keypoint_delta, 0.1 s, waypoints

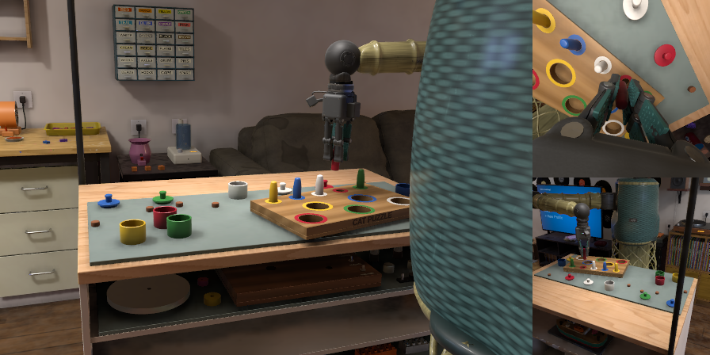R 181 243 1262, -1 100 0, 59 1 81, 16. Camera 380, 1 24 97, 100 -2 0

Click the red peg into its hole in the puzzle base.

R517537506508500508497499494
